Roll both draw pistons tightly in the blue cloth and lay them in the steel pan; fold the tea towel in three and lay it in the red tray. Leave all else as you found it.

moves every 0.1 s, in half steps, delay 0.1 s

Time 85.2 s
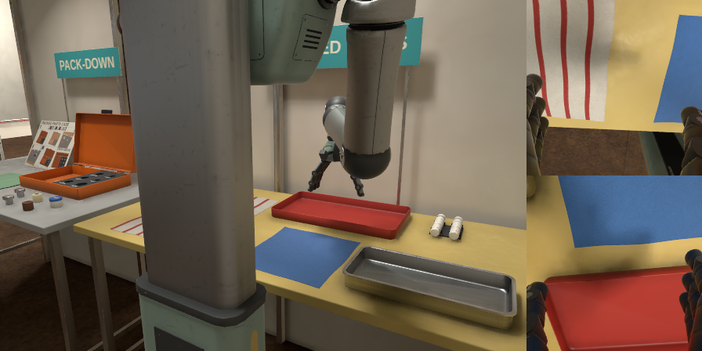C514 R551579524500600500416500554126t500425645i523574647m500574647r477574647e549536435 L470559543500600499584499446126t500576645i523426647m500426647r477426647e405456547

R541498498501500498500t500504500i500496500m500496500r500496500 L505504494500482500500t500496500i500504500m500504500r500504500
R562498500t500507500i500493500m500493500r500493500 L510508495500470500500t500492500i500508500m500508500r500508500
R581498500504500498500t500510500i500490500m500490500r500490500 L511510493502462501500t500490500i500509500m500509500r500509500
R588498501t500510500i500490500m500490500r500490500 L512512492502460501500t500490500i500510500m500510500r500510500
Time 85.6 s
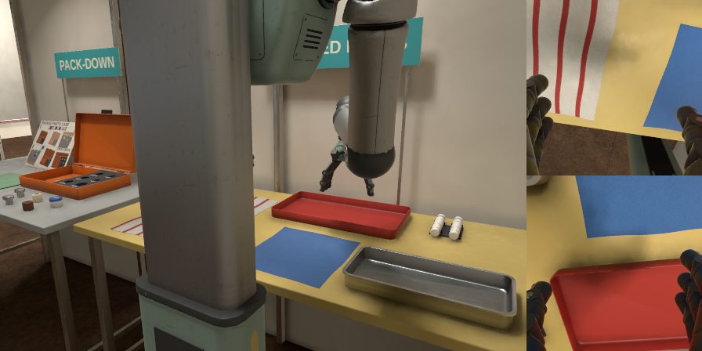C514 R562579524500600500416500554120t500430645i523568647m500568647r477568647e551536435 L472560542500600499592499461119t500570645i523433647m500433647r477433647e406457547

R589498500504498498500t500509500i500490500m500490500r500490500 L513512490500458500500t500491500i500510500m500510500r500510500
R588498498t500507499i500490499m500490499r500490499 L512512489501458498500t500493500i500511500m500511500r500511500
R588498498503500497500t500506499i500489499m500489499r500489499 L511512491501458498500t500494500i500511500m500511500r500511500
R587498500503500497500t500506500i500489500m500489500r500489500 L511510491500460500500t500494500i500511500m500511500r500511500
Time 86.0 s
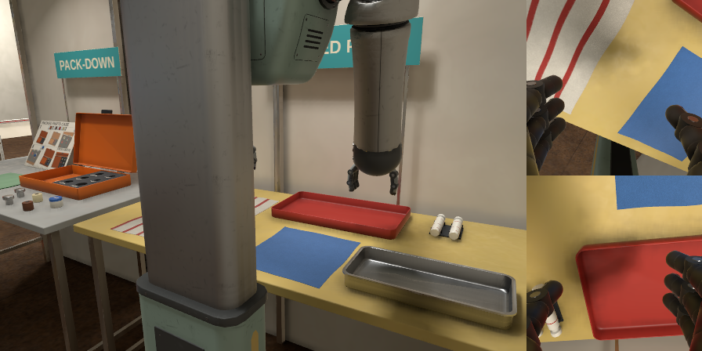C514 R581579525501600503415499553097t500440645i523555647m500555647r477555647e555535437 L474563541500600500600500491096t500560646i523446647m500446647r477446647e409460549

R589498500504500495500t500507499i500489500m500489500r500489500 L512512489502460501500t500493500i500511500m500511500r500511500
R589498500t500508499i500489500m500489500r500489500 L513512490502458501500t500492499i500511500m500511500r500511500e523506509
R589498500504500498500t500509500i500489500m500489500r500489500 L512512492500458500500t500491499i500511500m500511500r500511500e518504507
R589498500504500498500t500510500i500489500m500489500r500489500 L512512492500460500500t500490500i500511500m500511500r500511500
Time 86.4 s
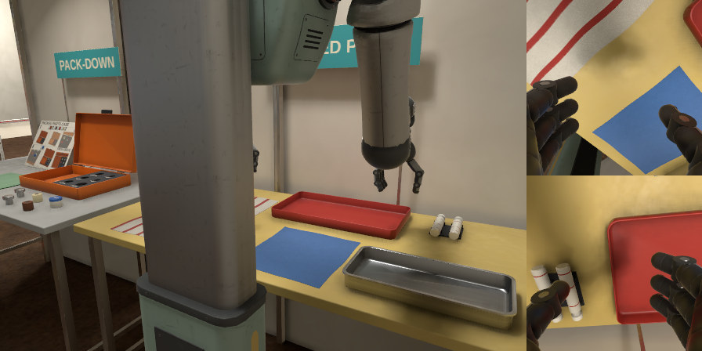C514 R600579525503600505415500553076t500448645i523541646m500541646r477541646e561533440 L477566539500600500597500523076t500552645i523459647m500459647r477459647e412462550

R588498498503500497500t500510500i500488500m500488500r500488500 L511512491500460500500t500490500i500505500m500505500r500505500
R588496498503498497500t500510500i500490500m500490500r500490500 L512512489501458498500t500490500i500504500m500504500r500504500
R587498500504498498500t500510500i500495500m500495500r500495500 L513510490501458498500t500490500
R589498500505500497500t500511500i500496500m500496500r500496500 L512512492500458500500t500500499
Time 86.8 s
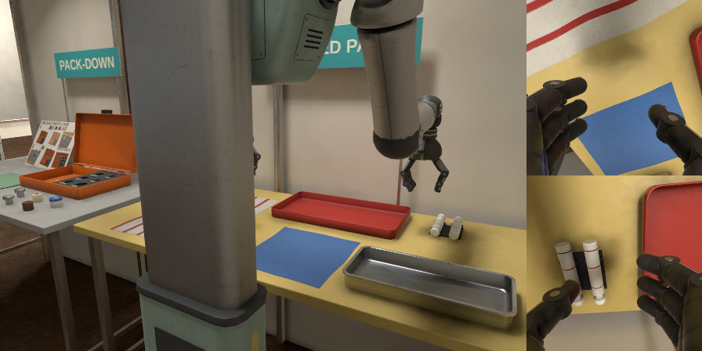C514 R621579526504600507415500553051t500460645i523528647m500528647r477528647e570527446 L480569538500600500584500555056t500540645i523467647m500467647r477467647e416465551

R588498498t500511500 L512512492500458500500t500496499i500504499m500504499r500504499
R588498498503500497500t500501500 L511512491500460500500t500498500i500501500m500501500r500501500
R585496499503500497500t500505498i500496499m500496499r500496499 L511510491500462500500t500495500
R569496498504500498500t500503500i500500501m500500501r500500501 L509508492500468500500t500499500i500499500m500499500r500499500
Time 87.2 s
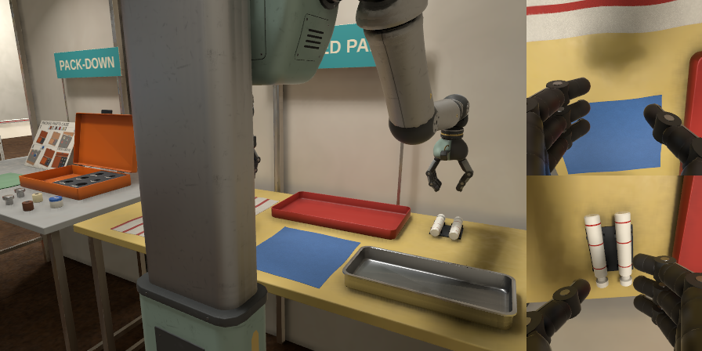C514 R640579527505599509415500553041t500467645i523525646m500525646r477525646e580519451 L482572537500600500563500577051t500537645i523468647m500468647r477468647e419467552

R548496499t500505500i500501500m500501500r500501500 L505506494500476500500t500494499i500503499m500503499r500503499
R524498497t500500501i500501500m500501500r500501500 L503502497500488500500t500499500i500499500m500499500r500499500
Rt500505499i500497499m500497499r500497499 L500500497t500498500i500501500m500501500r500501500
Rt500501500i500501500m500501500r500501500 Li500499500m500499500r500499500
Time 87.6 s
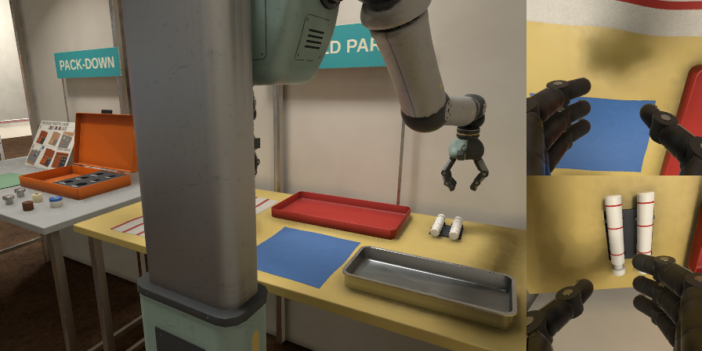C514 R647579527506599510415499553037t500471645i523525646m500525646r477525646e584516452 L483573536500600499554501584048t500534645i523469646m500469646r477469646e420469552

Rt500502500i500499500m500499500r500499500 Li500499500m500499500r500499500
R498498499i500502500m500502500r500502500
hold
L500498497
Le506496502
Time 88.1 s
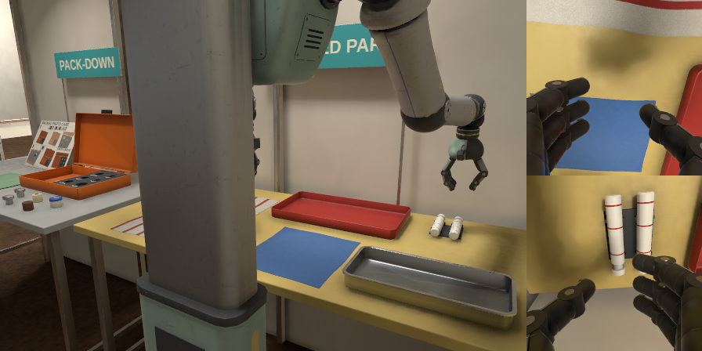C514 R647579527506599510415499553036t500472645i523526646m500526646r477526646e584516452 L483573536500600499555501584048t500534645i523468646m500468646r477468646e420469552

hold
hold
L500498497
R500508497e499504507 L500506497e504508501
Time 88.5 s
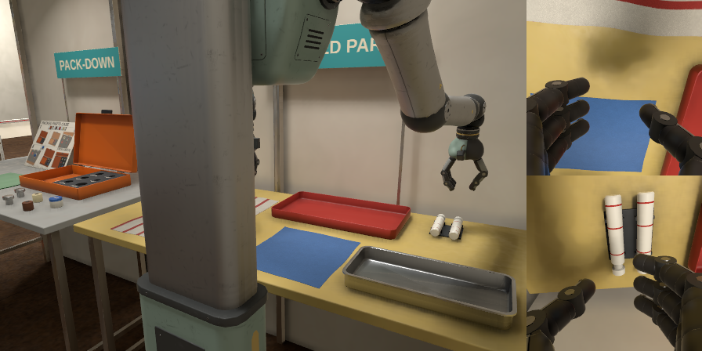C514 R647579527506599510415499553036t500473645i523526646m500526646r477526646e584516452 L483573536500600499555501584048t500534645i523468646m500468646r477468646e420468552

R500522497e499520507 L500522497e504522501
R498538499e502534504 L500538497e503538500
R500548497e503540503 L498548499e503548500
R500554497e503540503 L498554499e503552500
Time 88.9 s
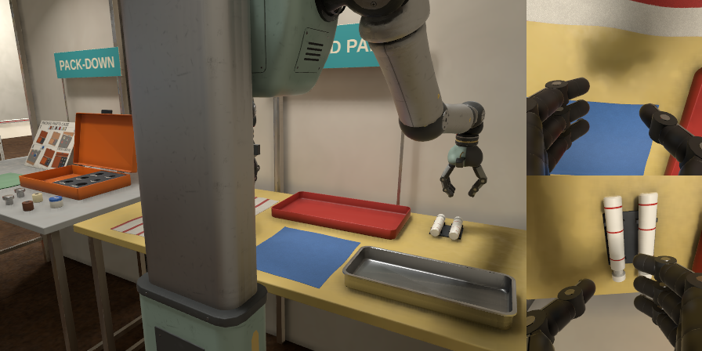C514 R647587527506599510415499553036t500473645i523526646m500526646r477526646e584523453 L483581536500600499555501584048t500534645i523468646m500468646r477468646e420475552

R500550497e503540503 L500550497e504550501
R500544497e503538503 L500544497e504546501
R498540496e503540503 L500542497e503544500
R498532496e502540501 L500532497e502540501
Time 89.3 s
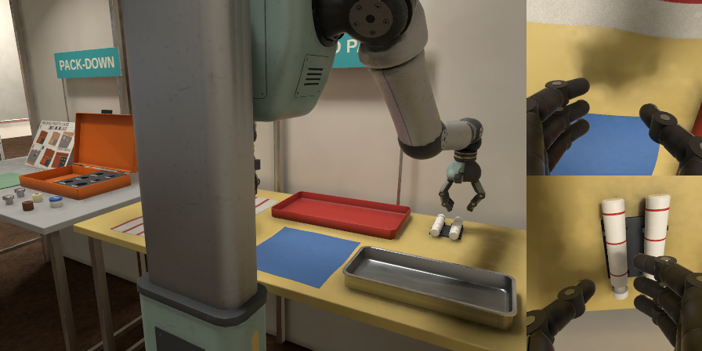C514 R647597527506599510415499553036t500473645i523526646m500526646r477526646e584530453 L483591536500600499555501584048t500534645i523468646m500468646r477468646e420483552

R500516497e502528504 L500516497e500526500
Re502506504
hold
hold
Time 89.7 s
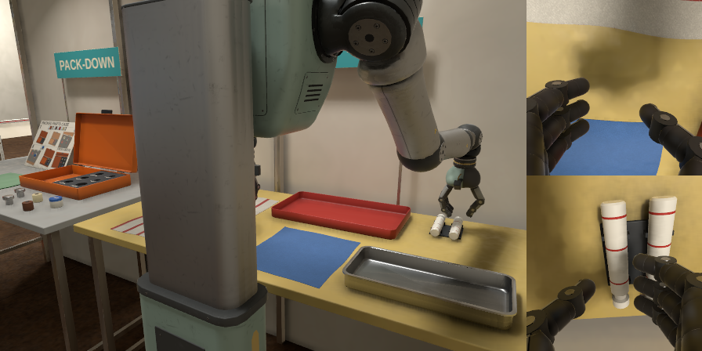C514 R647600527506599510415499553036t500473645i523526646m500526646r477526646e584537453 L483594536500600500555500584048t500534645i523468646m500468646r477468646e420489552

hold
R500502500
R502514504501500498500
R504526508
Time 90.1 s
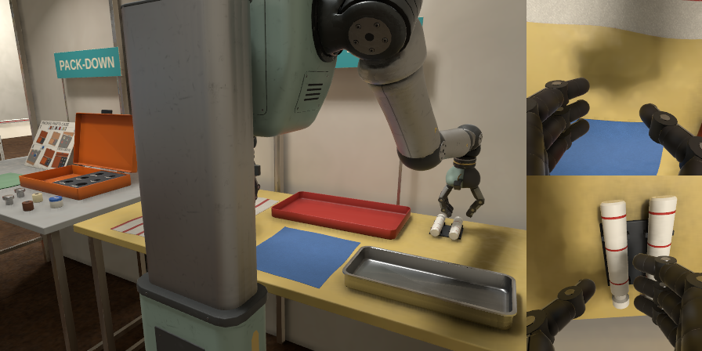C514 R648601527506599511415500553036t500473645i523526646m500526646r477526646e584536453 L483594536500600499555501584048t500534645i523468646m500468646r477468646e420489552

R504536508
R502540504
R500540500
R500532497
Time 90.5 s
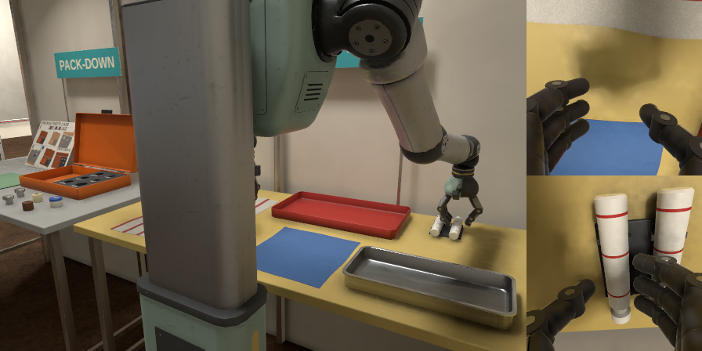C514 R648610529506599511415500553036t500473645i523526646m500526646r477526646e586532456 L483594536500600499555501584048t500534645i523468646m500468646r477468646e420489552

R498518496
hold
hold
hold
Ri500500501
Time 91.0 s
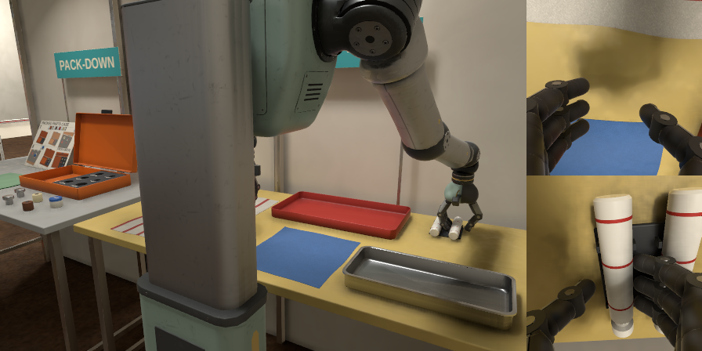C514 R648613529506599511415500553036t500473645i523525646m500526646r477526646e587532456 L483594536500600499555501584048t500534645i523468646m500468646r477468646e420489552

Rt500501500m500499500r500499500
Rt500504500i500496500m500496500r500496500
R498500499i500495500
R498502499t500504500i500495500m500496500r500496500
Rt500504500i500501500m500496500r500496500
Rt500504500m500496500r500496500
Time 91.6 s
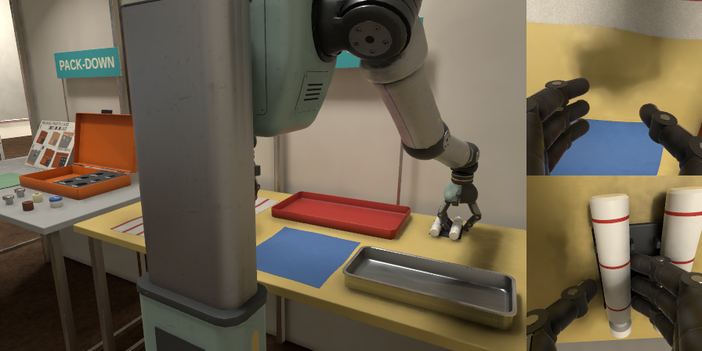C514 R648613529506599511415500552028t500476645i523522647m500523646r477523646e587531456 L483594536500600499555501584048t500534645i523468646m500468646r477468646e420489552

Rt500504500i500502500m500501500r500501500
Rt500504500r500501500
Rt500504500
Rt500499500i500501500
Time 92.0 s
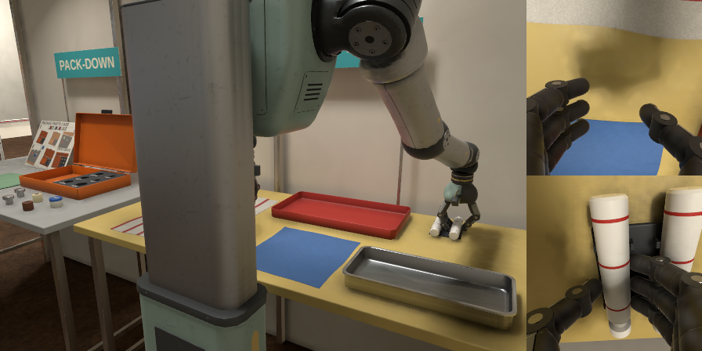C514 R648613529506599511415500552025t500480645i523522646m500523647r477523646e587531456 L483594536500600499555501584048t500534645i523468646m500468646r477468646e420489552

Rt500504498i500497499m500496499r500496499
R498498496t500509496i500493498m500493498r500493498
Rt500514495i500492498m500491498r500491498
Rt500513495
Ri500492498
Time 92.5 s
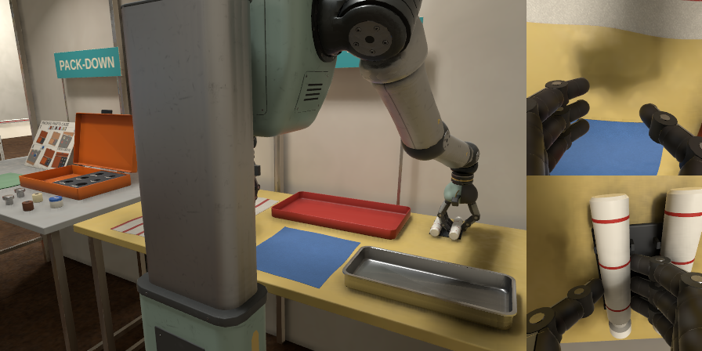C514 R648613529506599511415500552022t500482644i523522646m500522646r477522646e587532456 L483594536500600499555501584048t500534645i523468646m500468646r477468646e420489552

hold
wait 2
R498496496
R500496494
R500496494
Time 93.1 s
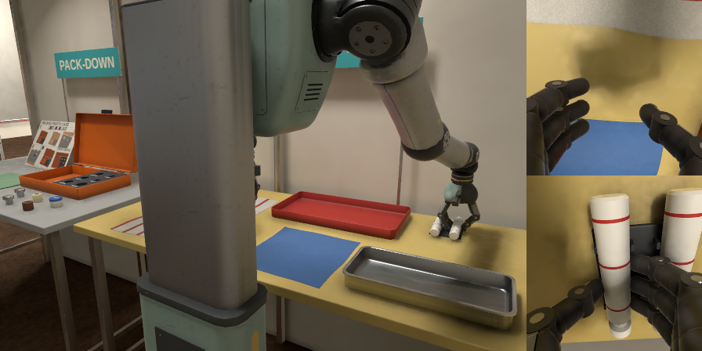C514 R648613529506599511415500553022t500482644i523521646m500522646r477521646e587532456 L483594536500600499555501584048t500534645i523468646m500468646r477468646e420489552

hold
hold
R497484497498500499500
R495470496
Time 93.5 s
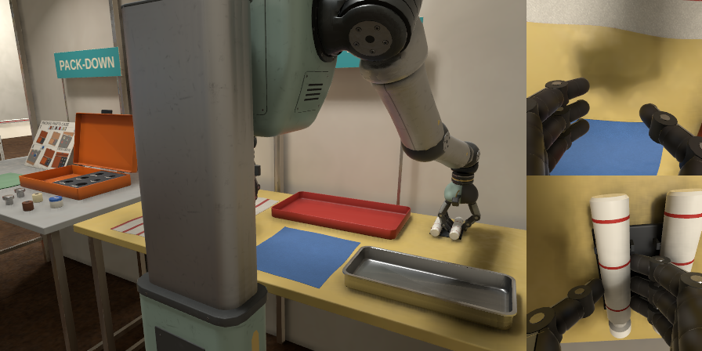C514 R648613529506599511415500553022t500482644i523521646m500522646r477521646e587532456 L483594536500600499555501584048t500534645i523468646m500468646r477468646e420489552

R482450493
R462440486500496500500
R431446476500486500500
R405464467500476500500
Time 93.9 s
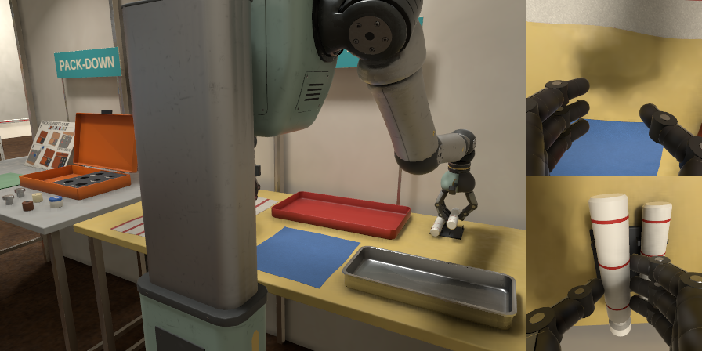C514 R640601526507599511413501549022t500482644i523521646m500522646r477521646e579542449 L483594536500600499555501584048t500534645i523468646m500468646r477468646e420489552

R390484462500466500500
R385496460499460502500
R386502461499458502500
R383502462499458502500
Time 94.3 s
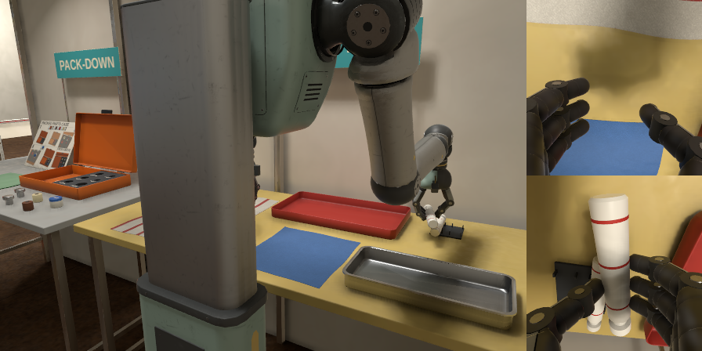C514 R616599518504599512403501523022t500482644i523521646m500522646r477521646e562554438 L483594536500600499555501584048t500534645i523468646m500468646r477468646e420489552

R386500461499458502500
R386502461499458502500
R385502460499458502500e433518449
R383500459499456502500e436514446
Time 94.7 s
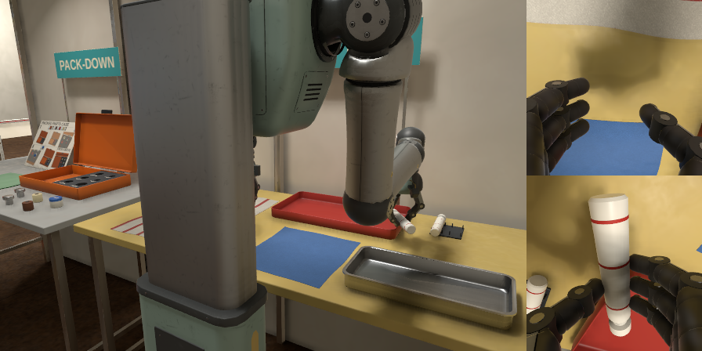C514 R592599510500599512400501493022t500482644i523521646m500521646r477521646e546560427 L483594536500600499555501584048t500534645i523468646m500468646r477468646e420489552

R383500459499456502500e438510450
R386502461499458502500e441506452
R388502463500460500500e446502452
R386500461500460500500
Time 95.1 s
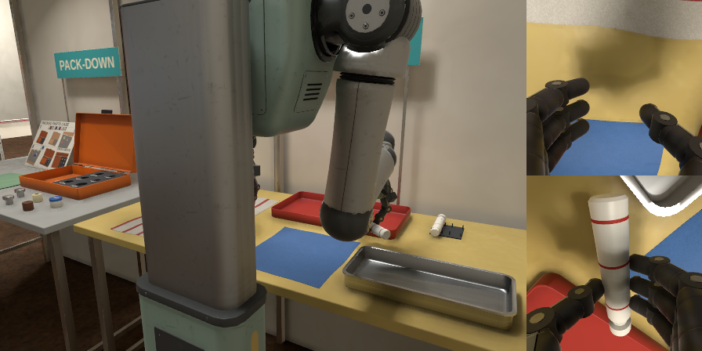C514 R566599502496599512408501462022t500482644i523521646m500522646r477521646e533562414 L483594536500600499555501584048t500534645i523468646m500468646r477468646e420489552

R387500460499458502500 L501498498
R385500460499458502500
R389500461499460502500
R386500461499458502500
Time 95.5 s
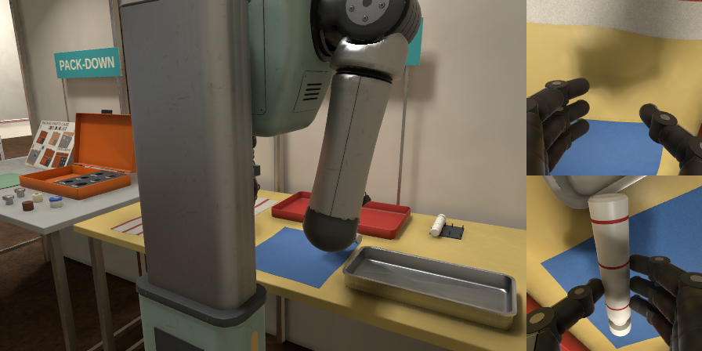C514 R545599494494599510421501438022t500482644i523521646m500522646r477521646e527561405 L483594536500600499555501584048t500534645i523468646m500468646r477468646e420489552

R389502461499460502500
R392510461499462502500
R408532467500474503500
R430552475500486503500
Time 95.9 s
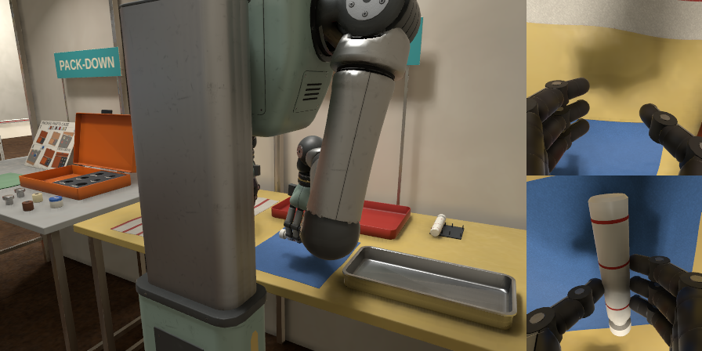C514 R519603486491599507443501418022t500482644i523521646m500521646r477521646e526560394 L483594536500600499555501584048t500534645i523468646m500468646r477468646e420489552

R459556484
R482548493500498500500
R497536497
R501522498
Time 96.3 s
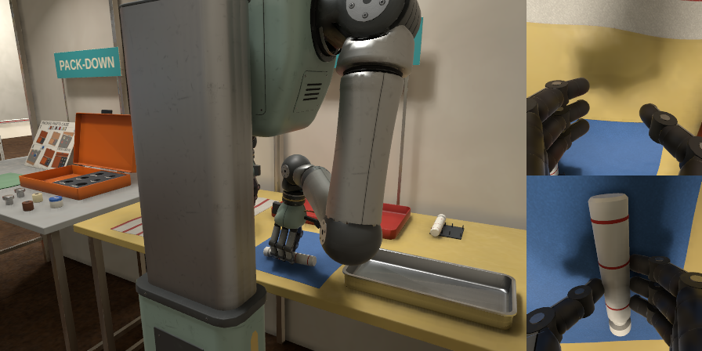C514 R513613484491599507446501416022t500482644i523521646m500521646r477521646e534561393 L483594536500600499555501584048t500534645i523468646m500468646r477468646e420489552

R501510498
hold
hold
hold
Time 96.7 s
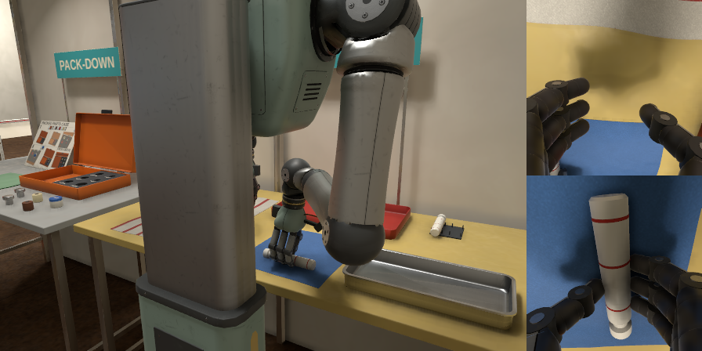C514 R512614484491599507446501416021t500483644i523521646m500522646r477522646e534561393 L483594536500600499555501584048t500534645i523468646m500468646r477468646e420489552

Rt500510496i500494498m500494498r500494498
R503504497t500504498i500498499m500497499r500497499
R503502497t500499500i500501500m500500501r500499500
R503500497m500501500r500501500
